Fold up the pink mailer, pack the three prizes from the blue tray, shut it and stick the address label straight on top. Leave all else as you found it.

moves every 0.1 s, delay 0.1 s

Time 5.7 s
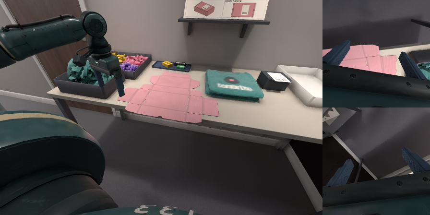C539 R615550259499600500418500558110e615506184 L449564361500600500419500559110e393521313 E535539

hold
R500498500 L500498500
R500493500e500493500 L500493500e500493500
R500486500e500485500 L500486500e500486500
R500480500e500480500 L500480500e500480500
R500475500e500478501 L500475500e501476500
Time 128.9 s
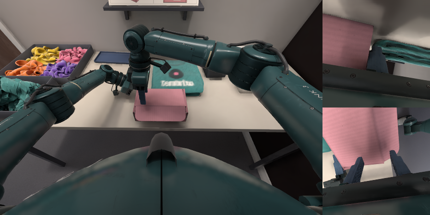C552 R481594340500599487498487401059e549541315 L481621375585553497504500600000e423565307 E500552

hold
hold
R500502487511500500484
R500504473522500500469
R501505466526499500500
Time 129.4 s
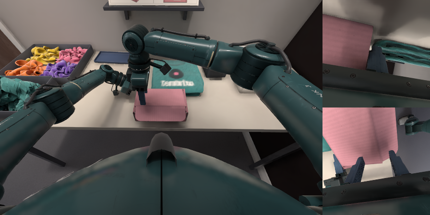C552 R481594334500600503498503400047e554540315 L481621375585553497504500600000e423565307 E500552

R501505468525500500465
R500507469524500500500
R500511470525500499471e486497500
R500518475525500499500e480501500
R500524482525499500500e474507498
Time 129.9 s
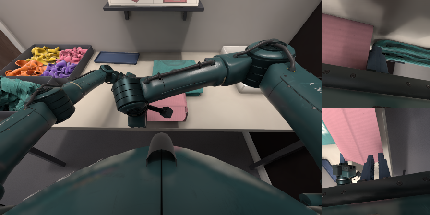C552 R481600319501587549499549413002e551539315 L481621375585553496504500600000e424565308 E500552

R500529488525500500500
R500529493524500500500
R500524504515500500500
R500518514
R500512518
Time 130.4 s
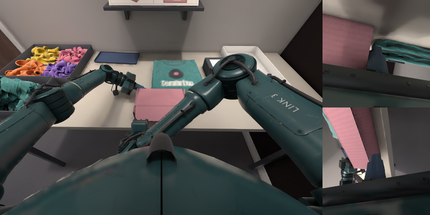C552 R481613318501566575499575434000e540547313 L481621375585553497504500600000e423565307 E500552

R500507515
R500492510
R500478507
R500473506e504481503
R500473506
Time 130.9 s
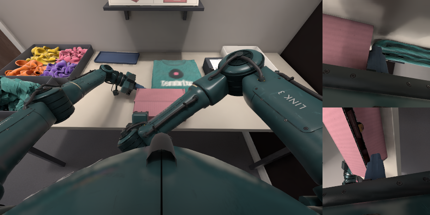C552 R481607324501567574499574433000e543542314 L481621375585553497504500600000e423565307 E500552

R500473508
R500474509
R500475511
R499476509
R500478494
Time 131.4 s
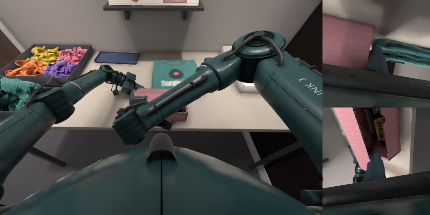C552 R481593329501567574499574433000e547533315 L481621375585553497504500600000e423565307 E500552

R500479477
R499478476496499500500
R500479487490500500515e506488500
R501482501482501500500 Le500497501
R500485510475500500525
